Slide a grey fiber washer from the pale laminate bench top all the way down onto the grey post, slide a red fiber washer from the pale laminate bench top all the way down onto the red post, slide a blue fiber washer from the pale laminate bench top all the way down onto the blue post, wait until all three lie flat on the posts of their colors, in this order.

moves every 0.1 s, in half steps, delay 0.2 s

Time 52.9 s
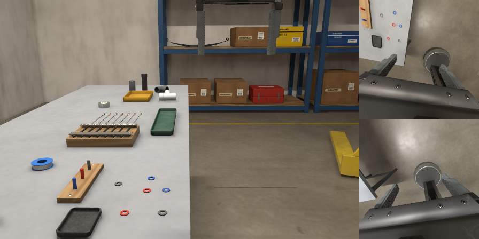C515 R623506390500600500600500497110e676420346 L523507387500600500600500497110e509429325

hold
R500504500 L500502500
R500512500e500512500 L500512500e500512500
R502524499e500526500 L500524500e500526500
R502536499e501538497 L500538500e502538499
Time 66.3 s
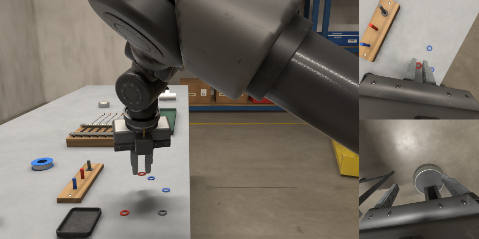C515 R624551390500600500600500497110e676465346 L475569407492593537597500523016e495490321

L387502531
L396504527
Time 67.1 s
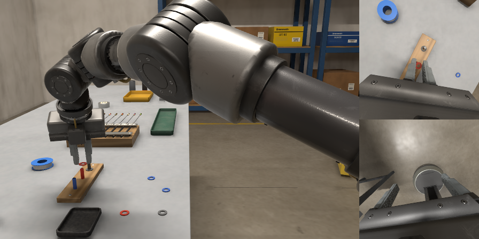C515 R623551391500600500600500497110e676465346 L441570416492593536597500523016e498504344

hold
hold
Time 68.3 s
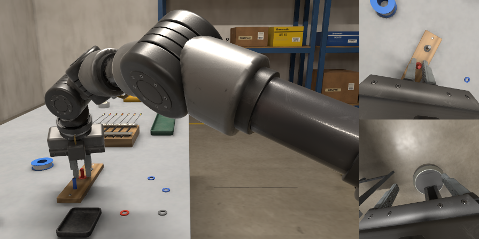C515 R623551390500600500600500497110e676465346 L441578416491593536597500523016e496508344

hold
hold
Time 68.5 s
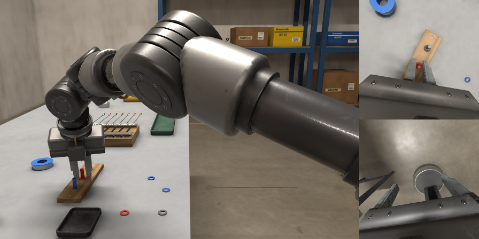C515 R623551390500600500600500497110e676465346 L441578416491593536597500523021e496508344

hold
hold
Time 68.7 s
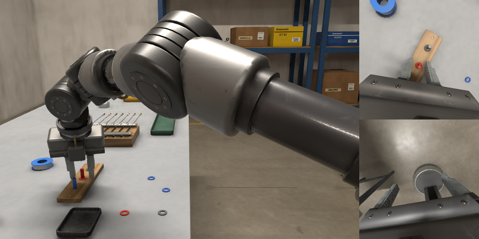C515 R623551390500600500600500497110e676465346 L441578416491593536597500523030e496508344

L500476500
L504452500
L530438504
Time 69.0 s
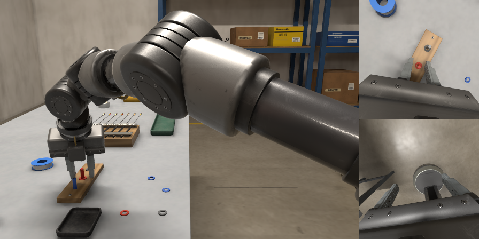C515 R623551390500600500600500497110e676465346 L441578416492593536597500523030e496508344

L560442507
L587462510e515436465
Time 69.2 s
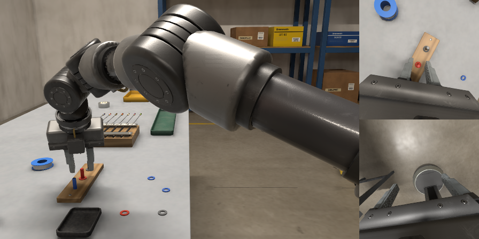C515 R623551391500600500600500497110e676465346 L441572416491593536597500523030e497506344

L604484514e513444464
L610500513e511456469
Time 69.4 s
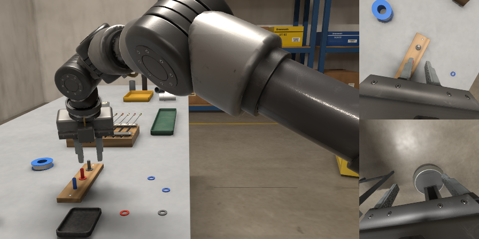C515 R623551390500600500600500497110e676465346 L448567417491593537597500523030e498501342

L611504515
L601518513
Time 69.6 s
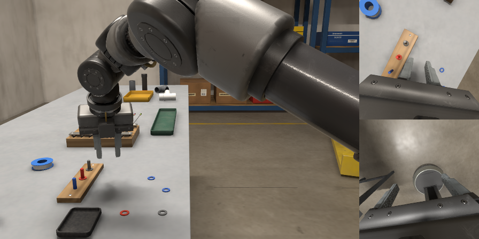C515 R624551390500600500600500497110e676466346 L459566418491593537597500523030e500494338

L588536512
L555548507
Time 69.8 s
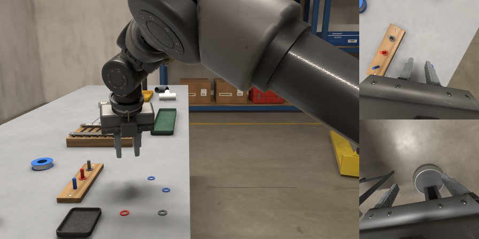C515 R623551390500600500600500497110e676465346 L470567420491593537597500523030e501491336

L526548504
L506532499
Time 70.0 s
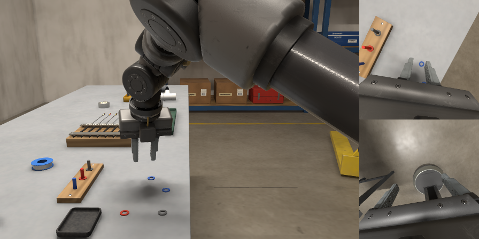C515 R624551390500600500600500497110e676465346 L478571421491593536597501523030e501490335

L502512499
hold
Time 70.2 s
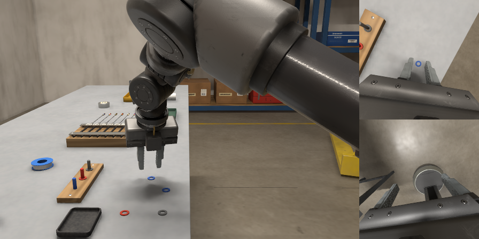C515 R623551390500600500600500497110e676465346 L480575421491593536597500523030e500492336

hold
hold
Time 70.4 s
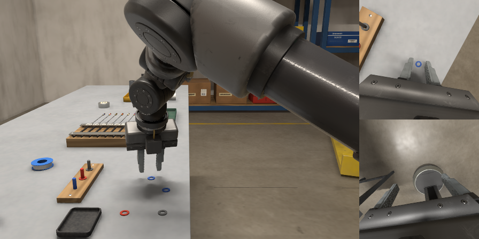C515 R623551390500600500600500497110e676465346 L480576421491593536597500523030e500493336

L501512502
L501524502
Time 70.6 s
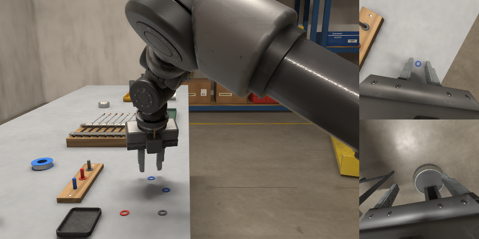C515 R623551390500600500600500497110e676465346 L480576421491593536597500523030e500493336

L500526500
L500520500
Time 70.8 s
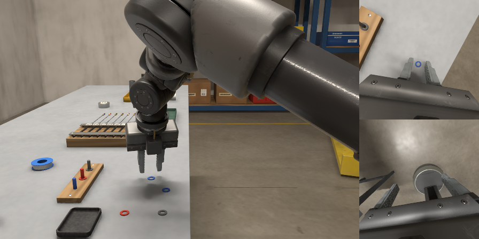C515 R623551390500600500600500497110e676465346 L480577421491593536597500523030e500493336

L502510499
L502504499
